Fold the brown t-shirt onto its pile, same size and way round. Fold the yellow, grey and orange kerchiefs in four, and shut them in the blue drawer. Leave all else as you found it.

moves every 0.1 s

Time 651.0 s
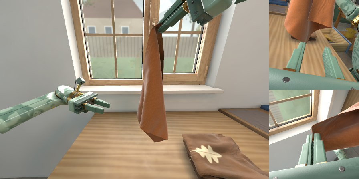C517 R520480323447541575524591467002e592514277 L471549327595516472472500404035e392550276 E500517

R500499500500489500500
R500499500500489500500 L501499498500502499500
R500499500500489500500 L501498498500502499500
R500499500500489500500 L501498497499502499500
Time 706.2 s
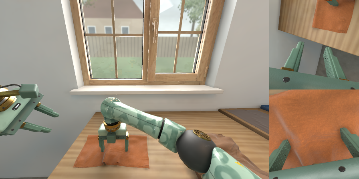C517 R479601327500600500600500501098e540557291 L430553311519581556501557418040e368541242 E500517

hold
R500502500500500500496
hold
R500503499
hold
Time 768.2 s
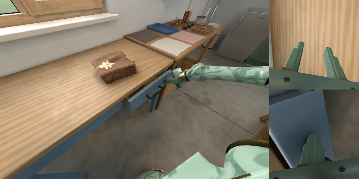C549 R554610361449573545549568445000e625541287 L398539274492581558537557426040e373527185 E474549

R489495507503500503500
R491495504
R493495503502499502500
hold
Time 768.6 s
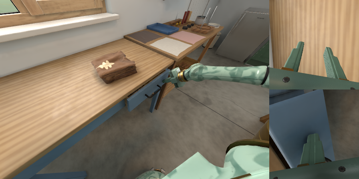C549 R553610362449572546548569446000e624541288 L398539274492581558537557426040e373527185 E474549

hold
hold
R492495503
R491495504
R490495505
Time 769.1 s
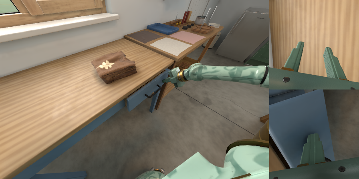C549 R552610363449572546548569446000e624541289 L398539274492581558537557426040e373527185 E474549

R490495505
R490495505
R490495505
R490495505
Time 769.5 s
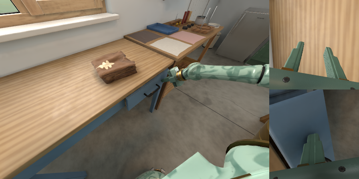C549 R551610364449572546548569446000e623542290 L398539274492581558537557426040e373527185 E474549

R490495505
R490495505
R490495505
R490495505
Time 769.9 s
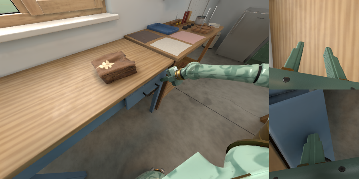C549 R549610366449572546548569446000e622542292 L398539274492581558537557426040e373527185 E474549

R490495505
R490495505
R490495505
R490495505
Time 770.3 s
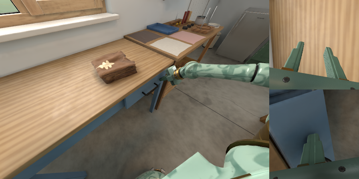C549 R548610367449572546548569446000e621543293 L398539274492581558537557426040e373527185 E474549

R490495505
R490495505
R490495505
R489495506
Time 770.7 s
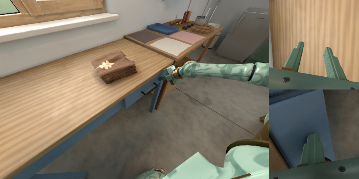C549 R547610368449572546548569446000e620544295 L398539274492581558537557426040e373527185 E474549

R499500500500500500500
hold
R499500500
hold
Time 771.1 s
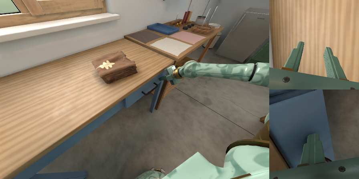C549 R548610368450573546548568445000e621543294 L398540274493581558537557426040e373527185 E474549

hold
hold
R501499497
R504497493
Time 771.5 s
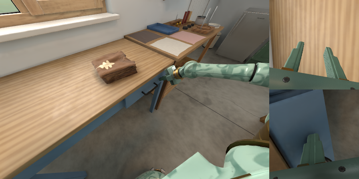C549 R548610367449573546548569446000e621543294 L398540274493581558537556426040e373527185 E474549

R509495489
R513492485
R515490483499500499500
R516487481497499498524
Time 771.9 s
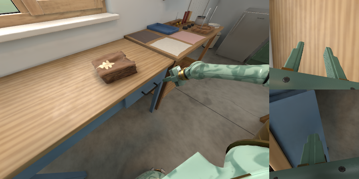C549 R553607362449573546549568445000e625541288 L398539274493581558537557426040e373527185 E474549

R516483482495499496500
R515480483494499495523
R514479484494499495500
R514478484494499495515
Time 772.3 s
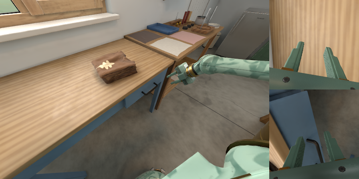C549 R559600355454579540553561441038e629537281 L398540274493581558537557426040e373527185 E474549

R513477485494499495500
R512476486494500494515
R511476487494500494500
R511476488493500494515
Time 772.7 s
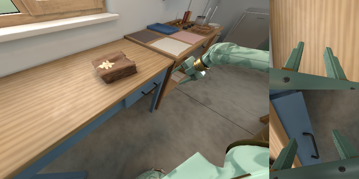C549 R565589348461586532558550436082e631534276 L398540274493581558537557426040e373527185 E474549

R510475488493499494500
R509474488494499494512
R507476489494500494500
R506478492495500495505
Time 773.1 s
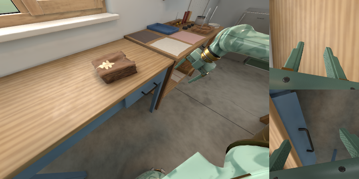C549 R568580344467591524562540432095e631533276 L398539274493581558537557426040e373527185 E474549

R504483495496500497500
R502488496497500498500
R501494497
hold
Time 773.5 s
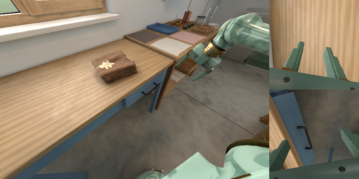C549 R569575342470593520563535431100e631533277 L398539274493581558537557426040e373527185 E474549

hold
R500499500
hold
hold
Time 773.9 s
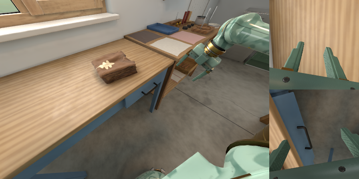C549 R569574342470593520563535431100e631533277 L398539274493581558537557426040e373527185 E474549

hold
hold
hold
hold
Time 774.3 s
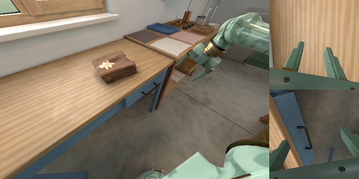C549 R569574342470593520563535431100e631533277 L398539274493581558537557426040e373527185 E474549

done
